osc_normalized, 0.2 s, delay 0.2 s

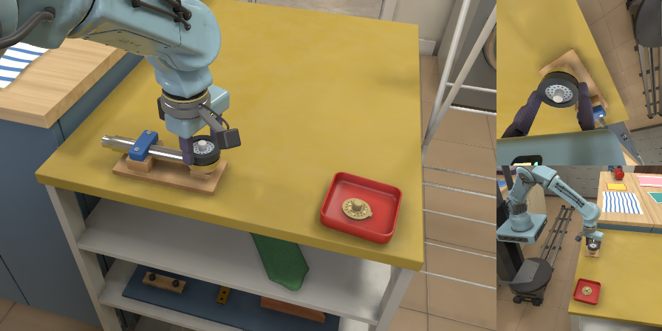R 578 -245 70, -1 0 -100, -95 32 1, 58. Base. Camera 103 -461 515, 72 19 -67, 27 -96 2

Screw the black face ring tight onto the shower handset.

[0.021, 0.034, 0.000, -0.001, -0.003, -0.378, -0.31, 0.000, 0.000, 0.000]
